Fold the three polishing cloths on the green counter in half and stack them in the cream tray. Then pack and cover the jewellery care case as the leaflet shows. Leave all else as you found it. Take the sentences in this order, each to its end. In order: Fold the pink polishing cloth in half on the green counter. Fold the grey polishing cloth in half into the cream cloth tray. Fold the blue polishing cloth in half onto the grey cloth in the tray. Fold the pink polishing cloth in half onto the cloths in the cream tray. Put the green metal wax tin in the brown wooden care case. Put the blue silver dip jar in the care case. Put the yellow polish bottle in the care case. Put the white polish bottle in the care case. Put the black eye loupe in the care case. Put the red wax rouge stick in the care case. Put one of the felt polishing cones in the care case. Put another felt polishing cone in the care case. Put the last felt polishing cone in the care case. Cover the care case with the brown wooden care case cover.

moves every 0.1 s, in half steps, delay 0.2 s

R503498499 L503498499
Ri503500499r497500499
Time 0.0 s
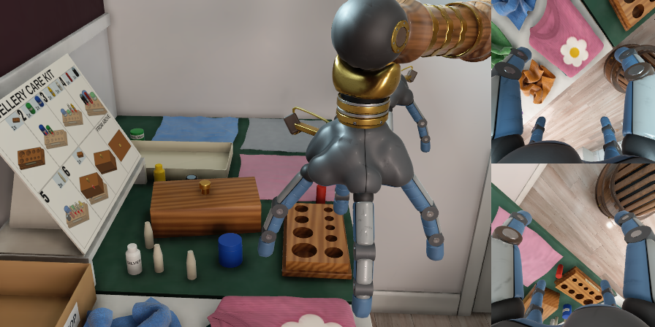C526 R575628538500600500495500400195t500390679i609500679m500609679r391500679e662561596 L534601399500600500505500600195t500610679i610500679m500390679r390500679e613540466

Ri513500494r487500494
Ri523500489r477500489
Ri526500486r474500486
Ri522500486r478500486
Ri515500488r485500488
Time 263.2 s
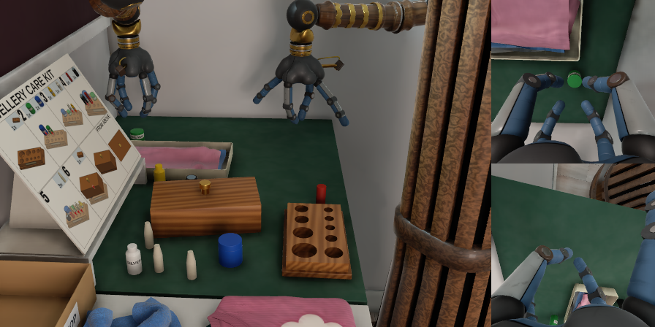C526 R536636608500600500439500421010t500485679i646500657m500515679r354500657e637567632 L419633618500600500426500433057t500538679i538500679m500461679r461500679e441532520

L501504498
L503504499
L503504499
L503504499
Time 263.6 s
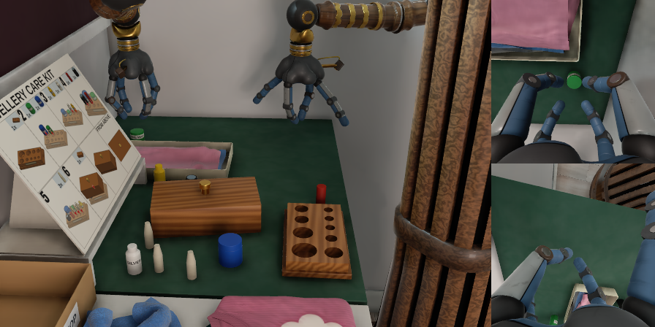C526 R536636608500600500439500421010t500485679i646500657m500515679r354500657e637567632 L419635618500600500426500432057t500538679i538500679m500461679r461500679e442533520

L503504499
L503504499
L503502499
L503502499
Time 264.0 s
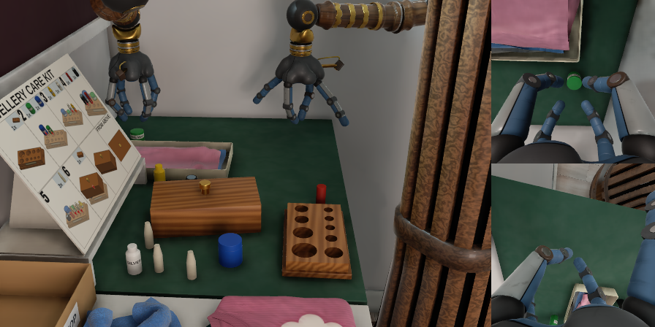C526 R536636608500600500439500421010t500485679i646500657m500515679r354500657e637567632 L419636618500600500426500432057t500538679i538500679m500461679r461500679e442534520

L503504499
L503504499
L503502499
L503502499
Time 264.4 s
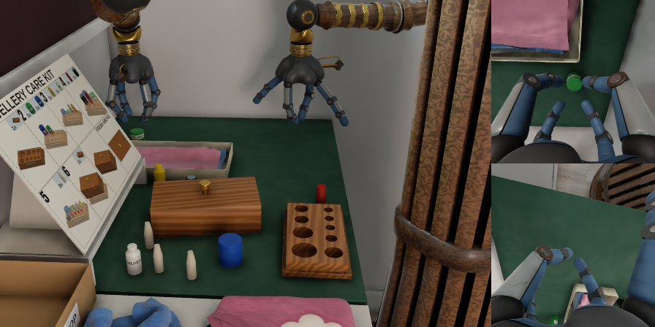C526 R536636608500600500439500421010t500485679i646500657m500515679r354500657e637567632 L419638618500600500426500432057t500538679i538500679m500461679r461500679e443535521

L503504499
L503504499
L503504499e503494515
L503504499e504496513
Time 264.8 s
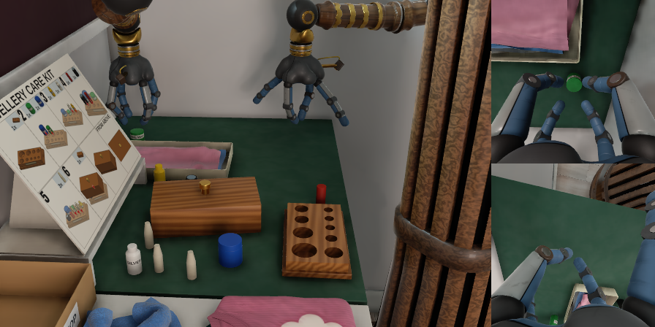C526 R536636608500600500439500421010t500485679i646500657m500515679r354500657e637567632 L419639618500600500426500432057t500538679i538500679m500461679r461500679e443535521

L501502498
L503504499
L500504500
L501504498
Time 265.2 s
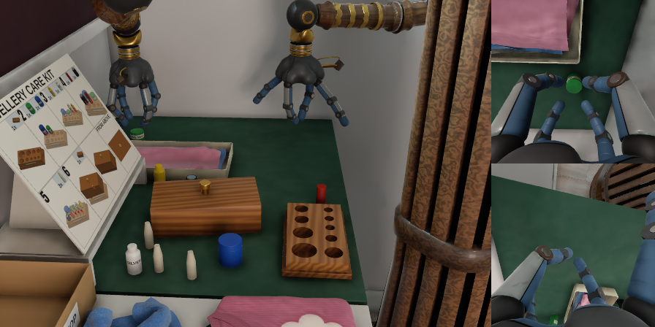C526 R536636608500600500439500421010t500485679i646500657m500515679r354500657e637567632 L419640618500600500426500432057t500538679i538500679m500461679r461500679e443535522

L503502499499500502500
L503502499
L503504499
L503504499
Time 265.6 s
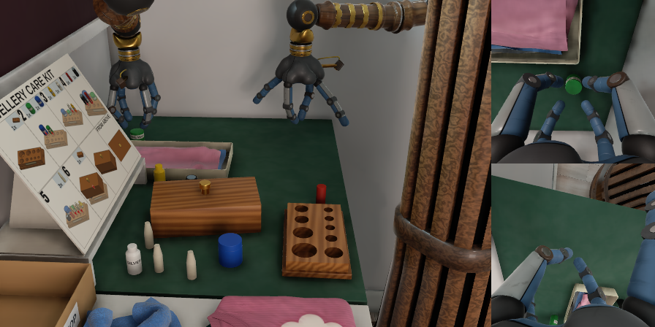C526 R536636608500600500439500421010t500485679i646500657m500515679r354500657e637567632 L418642618500600500426500433057t500538679i538500679m500461679r461500679e444535523

L503504499
L501502498
L501502498
L503500499
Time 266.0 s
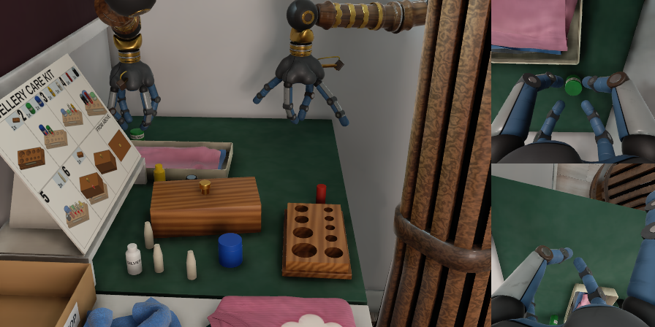C526 R536636608500600500439500421010t500485679i646500657m500515679r354500657e637567632 L418643618500600500426499433057t500538679i538500679m500461679r461500679e444536523

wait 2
L504498497
L504502497
L503504499
L503508499
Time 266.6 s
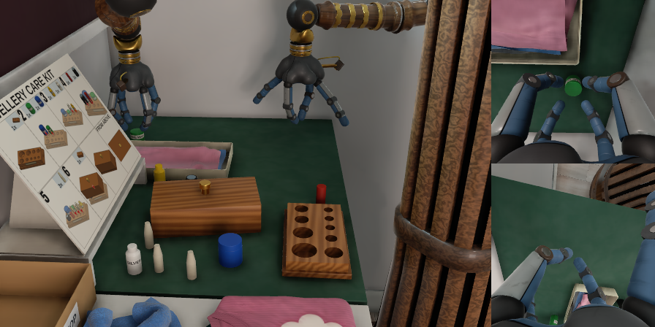C526 R536636608500600500439500421010t500485679i646500657m500515679r354500657e637567632 L418644618500600500426499433057t500538679i538500679m500461679r461500679e445536523

L503512499
L503514499
L503514499
L501514498
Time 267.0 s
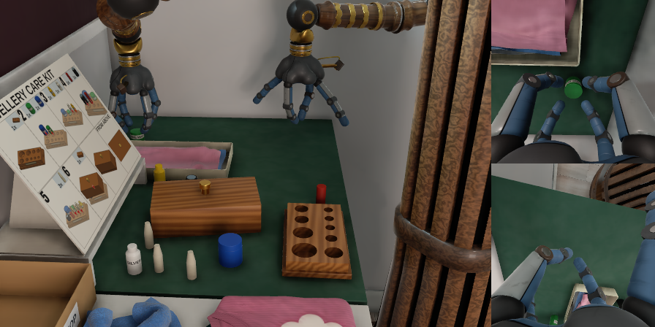C526 R536636608500600500439500421010t500485679i646500657m500515679r354500657e637567632 L418646618500600500426499432057t500538679i538500679m500461679r461500679e446538524

L503512499
L504508497501500498500
L504506497
hold
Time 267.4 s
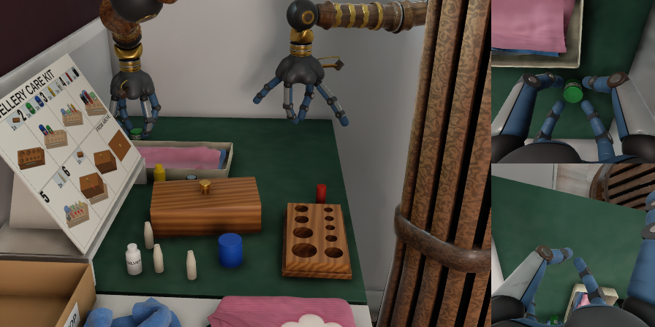C526 R536636608500600500439500421010t500485679i646500657m500515679r354500657e637567632 L418650618500600500426499433057t500538679i538500679m500461679r461500679e447540525

L503498499
hold
hold
Lt500497500i497500500m500503500r502500500
Lt500495500i495500500m500505500r505500500
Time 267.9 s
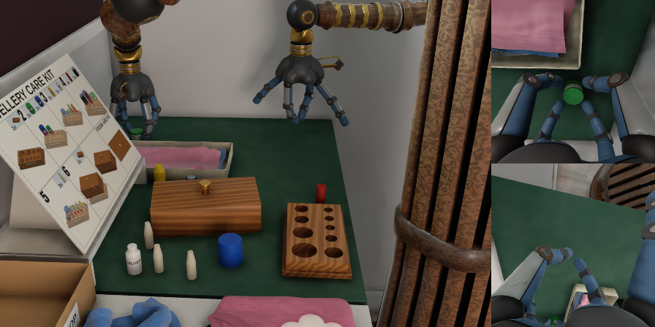C526 R536636608500600500439500421010t500485679i646500657m500515679r354500657e637567632 L418651618501600500426500433057t500538679i538500679m500461679r461500679e448540526

Lt500495500i494500500m500505500
Lt500495500i494500500m500505500r505500500
Lt500495500i494500500m500505500r505500500
Lt500495500i494500500m500505500r505500500
Lt500495500i494500500m500506500r505500500
